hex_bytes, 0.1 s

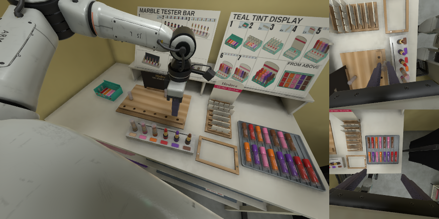R 438 203 86, 0 100 0, 88 0 -47, 128. L 46 365 307, 1 100 1, -26 1 -97, 21. Base. Head 28 49. Camera 1335, 0 76 65, 100 0 0

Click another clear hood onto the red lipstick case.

8008008008008008000007C98FA791800800800EB5800800800800800
